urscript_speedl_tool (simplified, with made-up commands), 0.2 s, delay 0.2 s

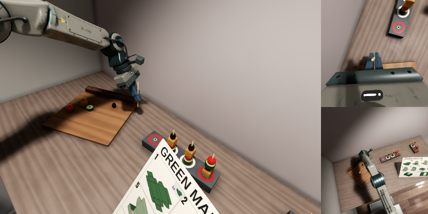R -60 427 612, 43 89 -13, -31 1 -95, 4. Base. Camera 547, 5 61 79, 100 -8 0

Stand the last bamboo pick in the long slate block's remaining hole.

speedl(in_tool([0.131, 0.137, 0.086, -0.22, 0.02, 0.44]), a=5)
rq_move(254)
set_base([0.000, 0.000, 0.00])
